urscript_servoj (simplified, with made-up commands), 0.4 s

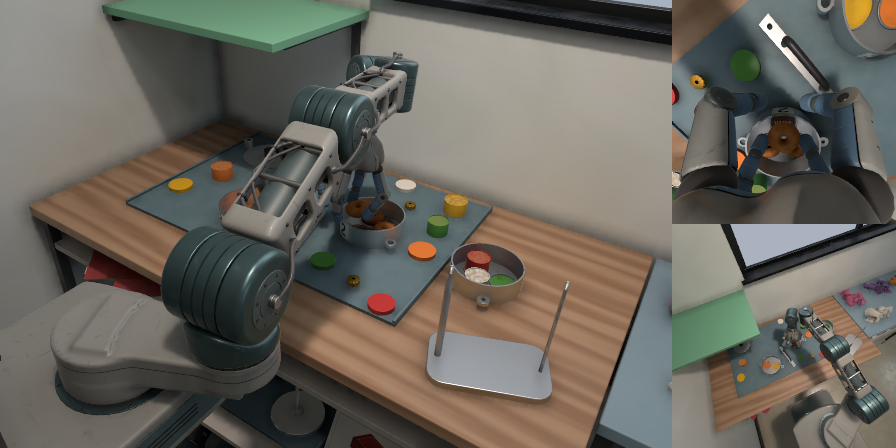R joints 65 -71 59 42 -53 83 45, 589 -14 82, -13 9 -99, 97 24 -11, 68, tips 0 -42 157, 41 0 157, 0 45 157, -44 0 157. Torso joints 588. Base. Camera -223 -524 667, 70 46 -55, 56 -83 2
servoj([1.1373, -1.2450, 1.0377, 0.7366, -0.9177, 1.4431, 0.7825])
rq_move(147)
set_thumb([0.000, -0.042, 0.157])
set_index([0.041, 0.000, 0.157])
set_middle([0.000, 0.045, 0.157])
set_ring([-0.044, 0.000, 0.157])
set_torso([0.588])
set_base([0.000, 0.000, 0.0000])

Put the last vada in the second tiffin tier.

servoj([1.1966, -1.3097, 1.1355, 0.6404, -0.8927, 1.4415, 0.7670])
rq_move(153)
set_index([0.040, 0.000, 0.157])
set_middle([0.000, 0.041, 0.157])
set_ring([-0.040, 0.000, 0.157])
set_base([0.000, 0.000, -0.0004])
